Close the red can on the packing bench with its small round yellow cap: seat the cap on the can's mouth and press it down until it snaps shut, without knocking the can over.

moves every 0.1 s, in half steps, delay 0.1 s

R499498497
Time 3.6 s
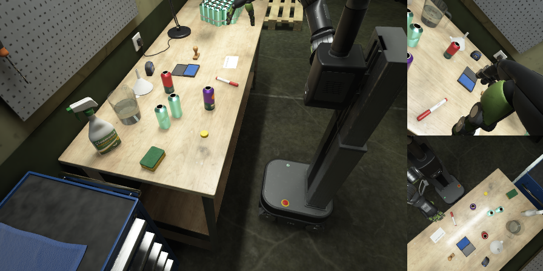C549 R527613504500600500404500527083t516498613i525600610m507602614r489602610l471598591e609606536

Ri499500500m500499500
Ri497500500m499483499r499492502l500498501
Ri495500500m499459487r498467499l501481506
Ri494500499m500452466r499447480l502457498
Ri495500499m500468462r500455457l503450477
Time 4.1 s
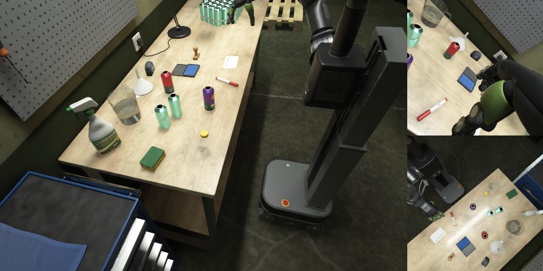C549 R527613504500600500404500527072t516498613i521600610m506573609r487580612l471587595e609606536

R501500498m501487470r501477456l503466463
Rm501497486r501497472l501488469
Rm500499494r500501490
Rr500500497
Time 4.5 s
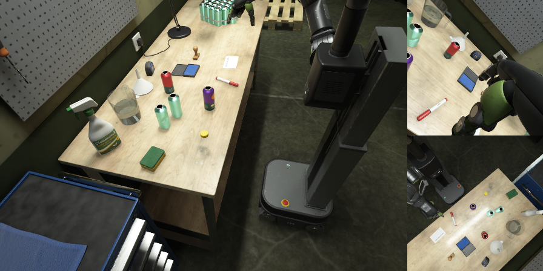C549 R527613504500600500404500527061t516498613i517600609m506550572r488546566l474544561e609606536

R497498491t500506500i499495502m500500499l500500498
R493496478503496499500t500509500i499493502r500500499
R487498465507492497500t500511502i500491503m500500499r500500498
R482506452511488498500t500500499i500501500r500500499
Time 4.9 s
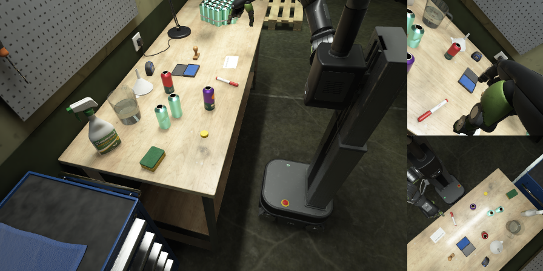C549 R526613502500600501403500525052t516505614i517595610m506550571r488546564l474544558e609605535

R477516441513486499500t500502499i500499500
R475524436514484497500t500499499i500498501r500500501
R475528433517480497500t500502500i500497501m500500501
R475530433518478498500t500502500i500500501
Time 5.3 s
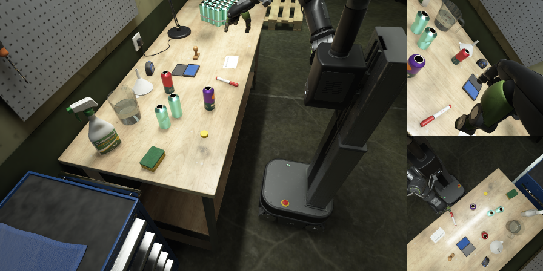C549 R522616491502599510401500516048t516507613i517593611m506550570r488546563l474544558e604600531

R476530434520476499500i500499500e463486473
R476532434519476500500t501517499i501487502m500500499r500500499l501500499e461488472
R476532434521474502500t500501500i500498500m500500499r500501500l501500500e462488470
R476534434522472503500t500497500i500503499m501500500e464488467
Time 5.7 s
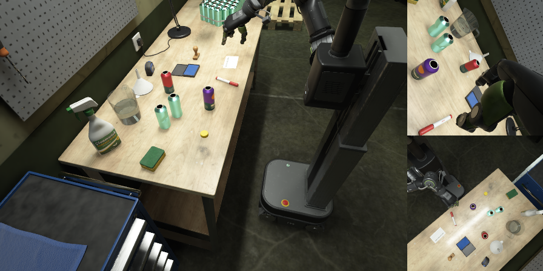C549 R517623478500597524400500499036t517515613i518584613m506550570r488546563l474544558e596597525

R477534437524472504500i499508499m500500501
R479536438524472504500t500496500
R479536438524472504500
R479538438523470505500r500499500
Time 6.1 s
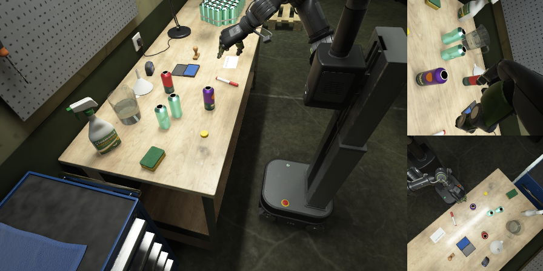C549 R512630467492592539402500480045t516509613i517590612m506550571r488547564l475544558e589594518

R479540438523470508500
R480540439522470510500e468500465
R482540440522470510500e468502465
R482540440521470512500e469502463
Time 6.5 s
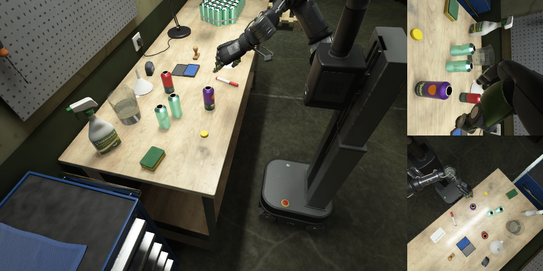C549 R507637455479584550408500461046t516509613i517591612m506550571r488546564l475544558e583593510

R481542442521472512500e472502460
R481544442518472512500
R480544443518474512500
R482544445517474514500
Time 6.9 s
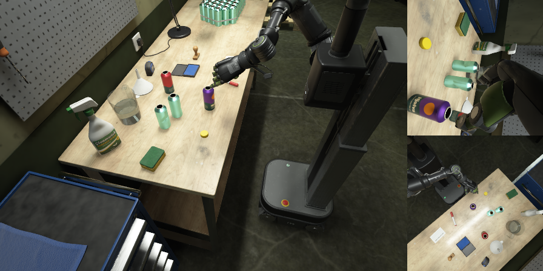C549 R503646444462574556417500444046t516509613i517591612m506550571r488546564l475544558e577593502

R482546447514476514500
R484546448513476513500
R484548448511478512500e472520460
R483548450511480512500
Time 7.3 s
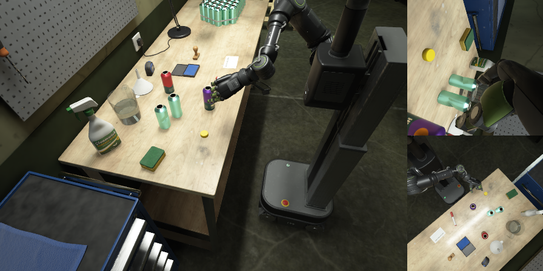C549 R499655433447564556428500431046t516509613i517591612m506550571r488546564l475544558e573595493

R483552450509484511500
R482550452506488509500
R483554453504492505500
R484556456
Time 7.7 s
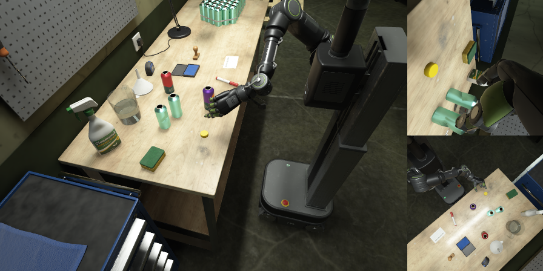C549 R495665423437557553435500424046t516509613i517591612m506550571r488546564l475544558e567599483

R485558461
R487560462e473550465
R489558469e470558480
R493554478500498500500e471560490
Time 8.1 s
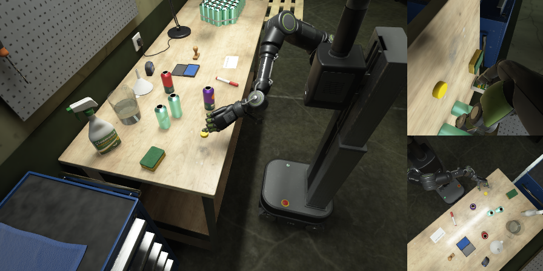C549 R491677415437556553436500424046t516509613i517591612m506550571r488546564l475544558e562607474

R494546487e478550497
R498536492e484540499
R501524496e491526499
R501516498
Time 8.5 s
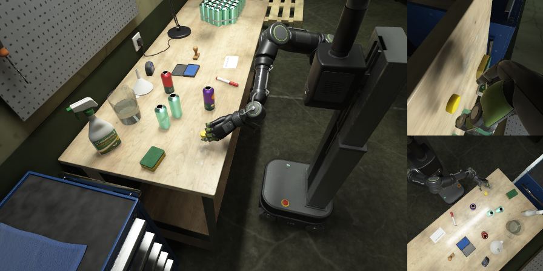C549 R490686413436556553436500423046t516509613i517591612m506550571r488546564l475544558e557618473

hold
R502502501
hold
hold
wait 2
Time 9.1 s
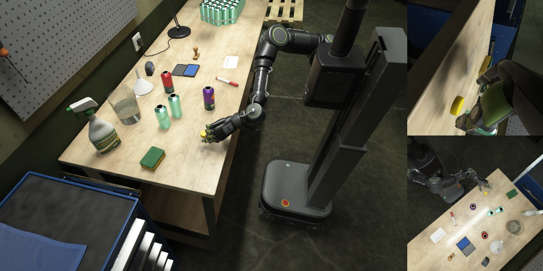C549 R490687413436556553436500423046t516509613i517591612m506550571r488546564l475544558e557619472

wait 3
R493502507t500502500i500499500
R483508515t500504500i500498501
R476516522
R474520521t500503500i500498500
R478520519t500502500i500495501
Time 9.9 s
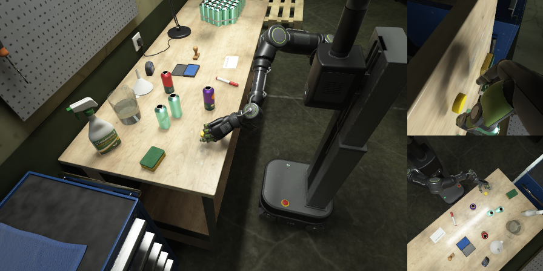C549 R487689415436556553436500423042t516511613i517589612m506550571r488546564l475544558e557620473

R483516515t500502500i500494501
R491510511t500502500i500494501
R494504506t500502500
Rt500503500i500496500
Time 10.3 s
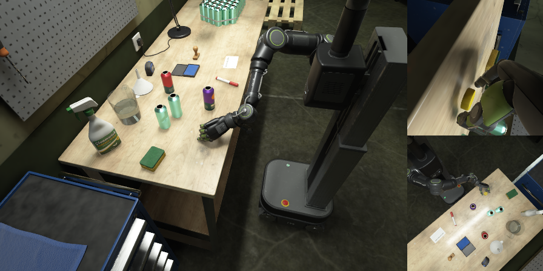C549 R483692419436556553436500423037t517513613i517582613m506550571r488546564l475544558e556622474

Rt500503500i500497500
Rt500504500
Rt500504500
Rt500505500
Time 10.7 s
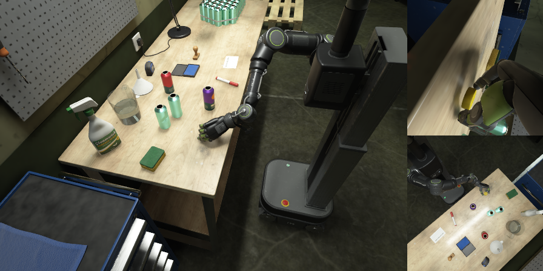C549 R483692419436556553436500423031t517517613i518578613m506550571r488546564l475544558e556623475

Rt500505500
Rt500505500i500499500
Rt500505500
Rt500505500
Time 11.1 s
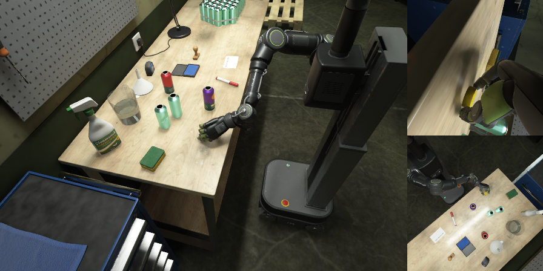C549 R483692419436556553436500423025t517522613i518577613m506550571r488546564l475544558e556622475

Rt500504500
Rt500504500
Rt500504500
Rt499505500i499504500
Rt500507498i500496500m500500499r500500499
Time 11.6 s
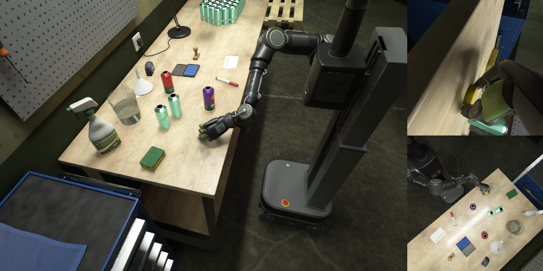C549 R483692419436556553436500423020t517527614i518577613m506550571r488546564l475544558e556622474

Rt502521492i502479498m500500497r500500498l500500498
Rt505532484i506464492
Rt505535482i506462490m500500497r500500498
Rt506537481i502460487m500500497r500500498l500500498
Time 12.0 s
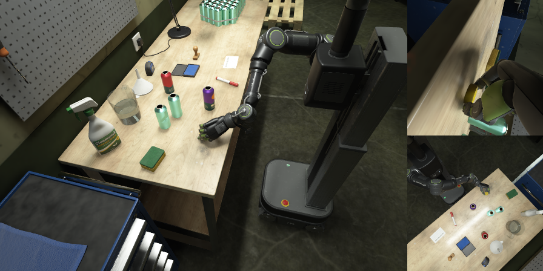C549 R483692419436556553436500423016t516531613i522576614m506550569r488546562l475544556e556622475

Rt509536481i495463488r500500498
Rt510534483i500466490m500500497r500500498l501500498
Rt510528488i501473494r500500498l501500498
Rt508521493i500481497m500500498r500500498
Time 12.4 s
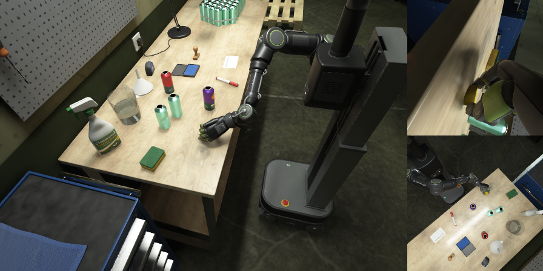C549 R483692419436556553436500423015t511532612i520575614m506550566r488546560l475544555e556622475

Rt508519494i500483498m500500498r500500498l500500498
Rt505518494i501484498m500500498r500500498
Rt503517495i501486499m500500498r500500498
Rt502517495i501487499m500500498
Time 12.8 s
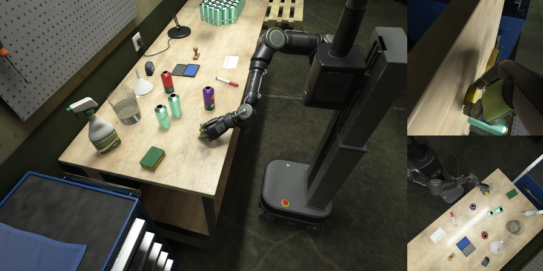C549 R483692419436556553436500423017t514529613i519575613m506550563r488546558l475544552e556622475

Rt501518495i501489499r500501498l500501499
hold
Rt502518495
R502492501r500501499l500501500
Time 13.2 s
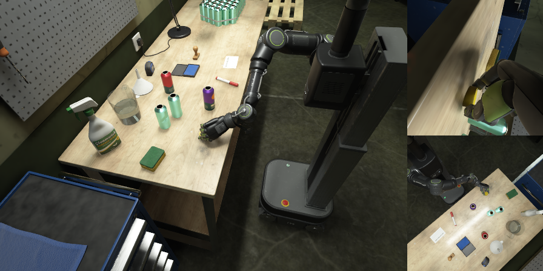C549 R483692419436556553436500423018t511528613i520574613m506550561r488547556l475545551e556622475

R502478501
R497456508
R493434514e507468526
R484418528t503518495i500488499e511460538
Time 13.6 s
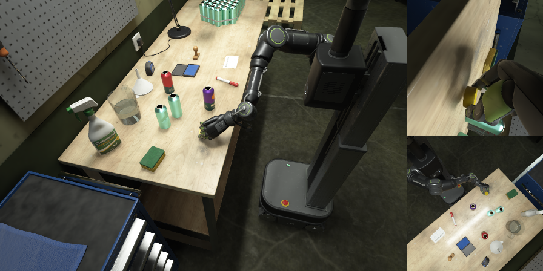C549 R483689419436556553436500423017t510528613i520574613m506550561r488547555l474546551e556620476

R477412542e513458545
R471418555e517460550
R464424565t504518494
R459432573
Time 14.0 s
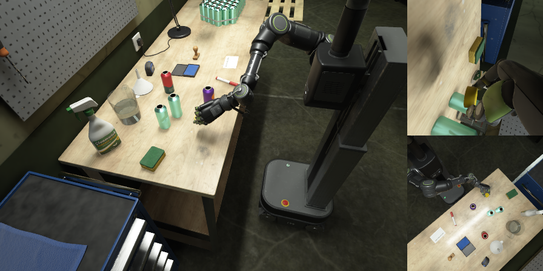C549 R479672427436556553436500423017t508529613i519574613m506550561r488547555l474546551e559612484

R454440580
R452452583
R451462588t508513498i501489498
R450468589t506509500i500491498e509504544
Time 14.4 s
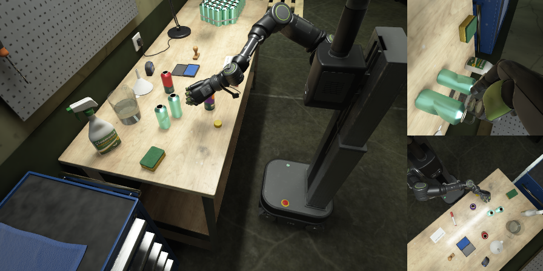C549 R470661442436556553436500423000t511544608i520564613m506550561r488547555l474546551e563607494

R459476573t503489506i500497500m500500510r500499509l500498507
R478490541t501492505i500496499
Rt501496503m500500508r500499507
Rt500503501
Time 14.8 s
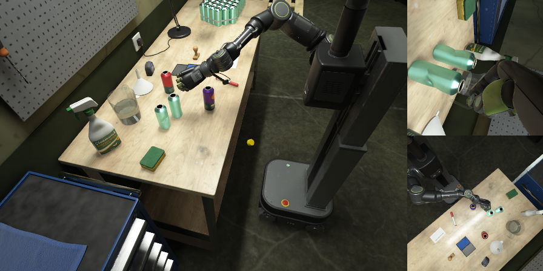C549 R462656457436556553436500423000t516541612i520557611m506550568r488546561l475544556e564608500

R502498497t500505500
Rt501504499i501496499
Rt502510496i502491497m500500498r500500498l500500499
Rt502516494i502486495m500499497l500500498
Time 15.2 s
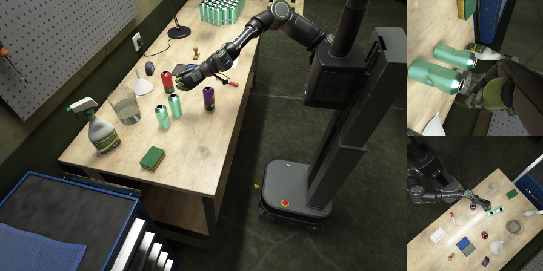C549 R462656457436556553436500423000t516543613i520556611m506550571r488546564l474544558e564608501

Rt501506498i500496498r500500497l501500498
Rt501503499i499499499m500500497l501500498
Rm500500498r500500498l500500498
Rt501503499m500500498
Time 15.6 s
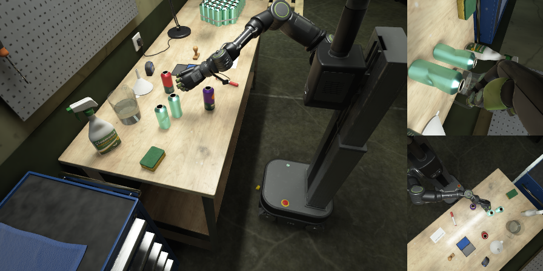C549 R462656457436556553436500423000t516544613i522555610m506549568r488546561l475544556e564608500

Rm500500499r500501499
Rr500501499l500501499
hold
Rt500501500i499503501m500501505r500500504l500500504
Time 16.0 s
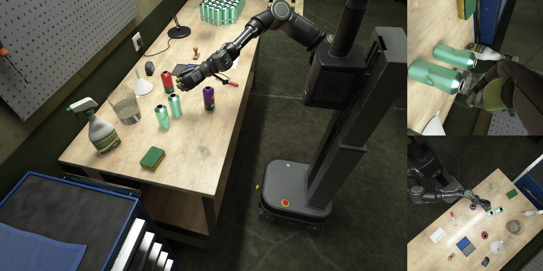C549 R462656457436556553436500423000t516544613i521556610m506549566r488547559l474544554e564608500

Rt500498501i499508502r500500502l500500502
R504490501t500488500i498512502
R509480501t500483500i497515502r500500502l500500502
R516466505t500480500i497516501
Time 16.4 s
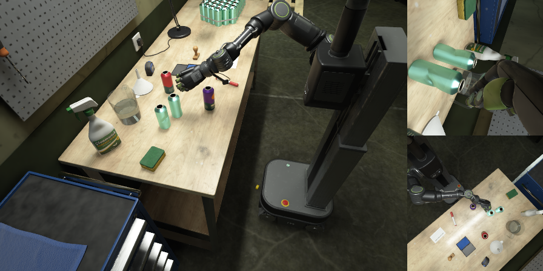C549 R462656457436556553436500423000t516542614i520562612m506550570r488547561l474544556e564608501

R522458507t500480500i497516500
R527452510499502497500t501480500i499516499
R531452515496508495500t500484499i499515498
R533452519493512493500t500490500
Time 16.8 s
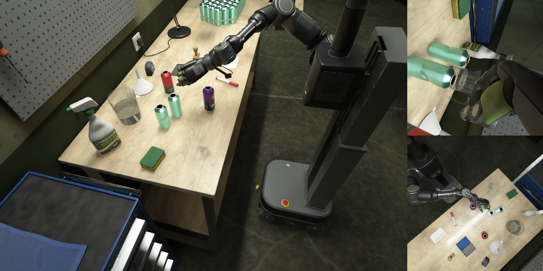C549 R465649458437557553436500423031t516519614i517581613m506550571r488547563l474544558e568604503

R536454522491516492500t500495500i500505499
R538456523491518489500
R539460524487520487500e521486516
R540460526486524486500e519490518
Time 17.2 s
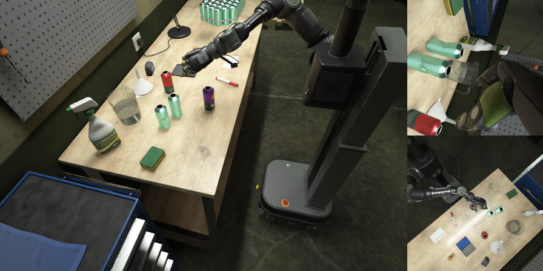C549 R472640463445563555429500430045t516509614i517589612m506550571r488547564l474544558e573599506

R540464526486524486500
R542466528484526487500
R543468529482526488500
R542468530482528488500
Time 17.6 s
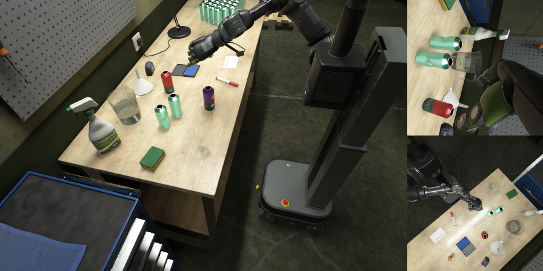C549 R481633468461573556418500442045t516508614i517589612m506550571r488547564l474544558e577597509

R542470530480528487500
R541472532479530488500
R543474533478530490500
R544476534478530490500
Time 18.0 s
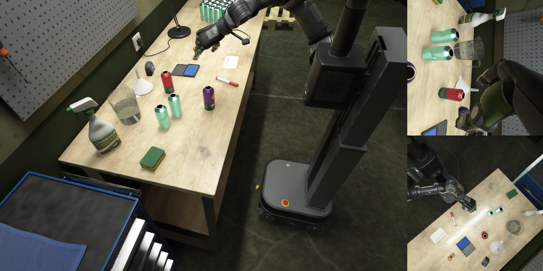C549 R489627475477583550409500459045t516508614i517589612m506550571r488547564l474544558e583594512

R546474535477530492500
R544476534477530495500e528502526
R544478534477530495500e527506528
R546478535477528495500
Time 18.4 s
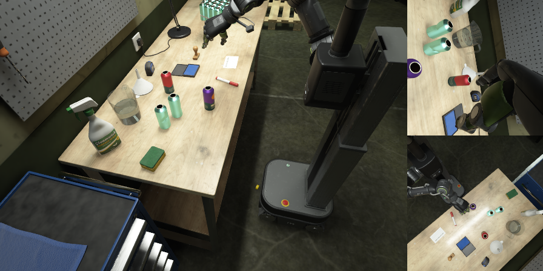C549 R498623482491592539402500478045t516508614i517589612m506550571r488547564l474544558e589594517

R546478535476528496500
R546480535477528499500
R547482534478526500500
R547482534481524500500
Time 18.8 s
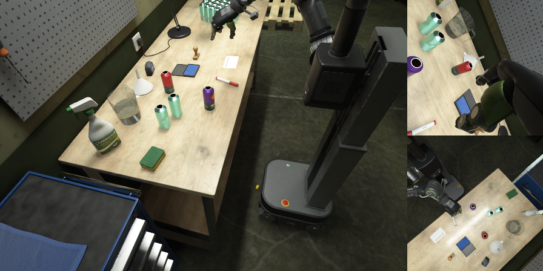C549 R508619489499597524400500498045t516508614i517589612m506550571r488547564l474544558e596595523

R546484535481524500500
R548484536481524500500
R548484536483522501500e533528534
R544484531486518503500e526534534
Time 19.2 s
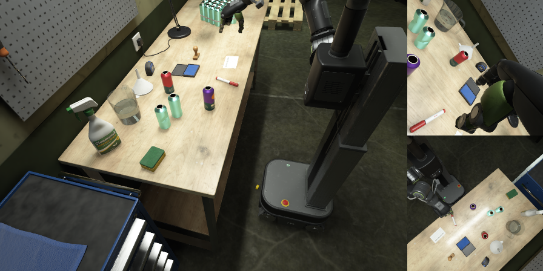C549 R517616496502599511401500515045t516508614i517589612m506550571r488547564l474544558e604597528

R539488528489514502500e522530529
R529490522492510502500
R523492515494506501500
R516494508497504501500
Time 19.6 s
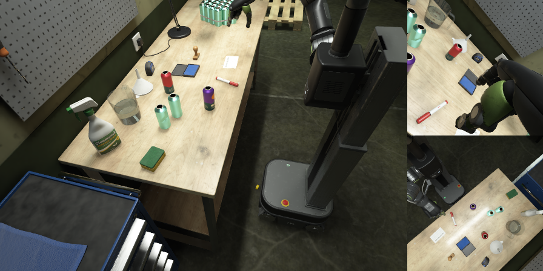C549 R525614502500600502403500525045t516508614i517589612m506550571r488547564l474544558e609603534

R509496504
R504498501
hold
hold
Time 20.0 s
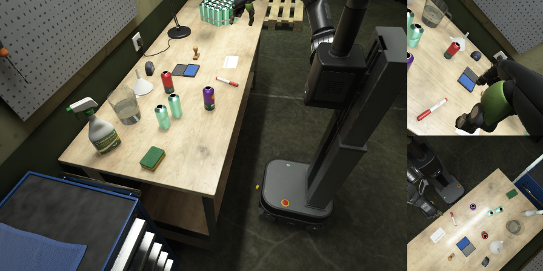C549 R528613504500600500404500527045t516508614i517589612m506550571r488547564l474544558e611604535

hold
hold
hold
R498500496
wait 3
R507502497500498500500
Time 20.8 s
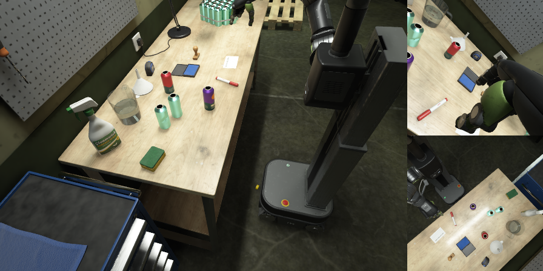C549 R527613503500600500404500526045t516508614i517589612m506550571r488547564l474544558e611604535

R515506496500494500500e503516509
R524510497499490497500e504526515
R528514497499486497500e509530518
R530516498499480497500
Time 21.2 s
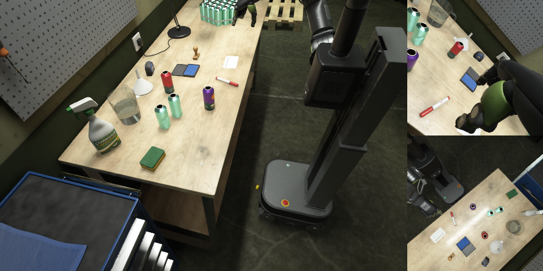C549 R531615503501600500402501522045t516508614i517589612m506550571r488547564l474544558e611607537

R533520498499476497500
R534522496501472496500
R533524498501470496500
R528526497501468496500
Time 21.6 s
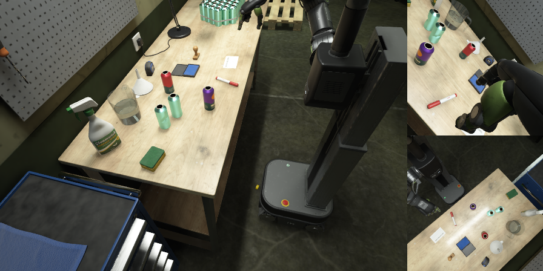C549 R537619503503600500400503505045t516508614i517589612m506550571r488547564l474544558e615613540

R527530499501466496500
R527530499501466496500
R524530499501464496500
R523532498501464496500
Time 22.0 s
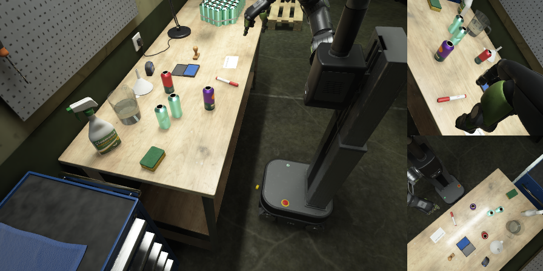C549 R543625503505600502402505482045t516508614i517589612m506550571r488547564l474544558e619620543

R520534499502462494500
R520534499502462494500
R520534499502462494500
R519536500501464496500
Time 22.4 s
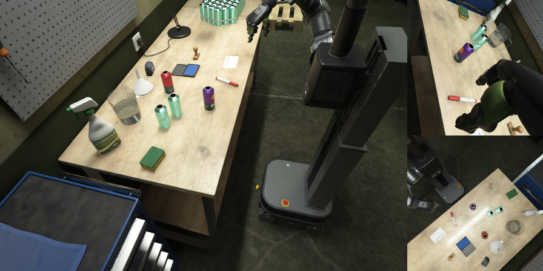C549 R547632504508600504410509457045t516508614i517589612m506550571r488547564l474544558e622626544

R517536499502464497500
R516536501502464497500
R514536500503464495500
R514538500503464495500
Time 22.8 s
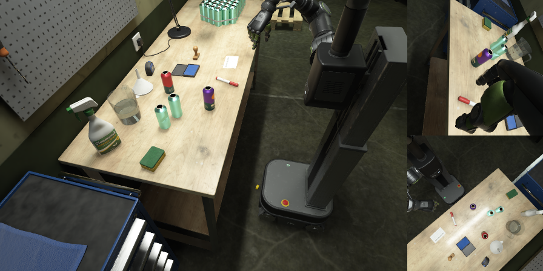C549 R551639504509599507424511436045t516508614i517589612m506550571r488547564l474544558e624630544

R513538499504466498500
R512538501504468498500
R512538501504470498500
R509538501502472497500
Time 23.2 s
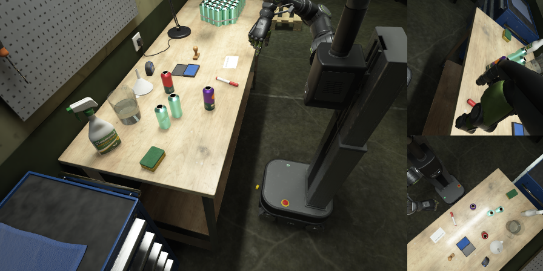C549 R553647505508599512441515421045t516508614i517589612m506550571r488547564l474544558e625633545

R509538501502474497500
R509534501503478499500
R507532500503482499500
R506524499503488499500
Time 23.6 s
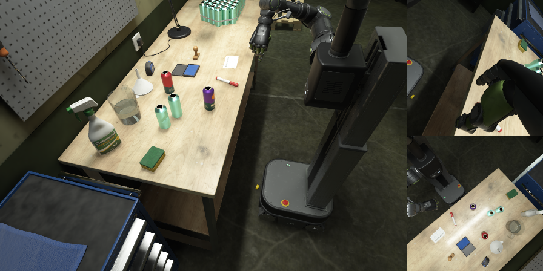C549 R555655505507599515455517412045t516508614i517589612m506550571r488547564l474544558e626635545

R503518499501492498500
R501510498
R500506500500498500500
hold
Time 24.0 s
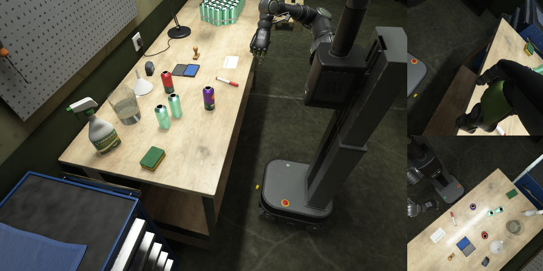C549 R556658506507598516460517410045t516508614i517589612m506550571r488547564l474544558e627637545

hold
hold
R522508488499498502500
R542520480495496504500
R553538475491496503500
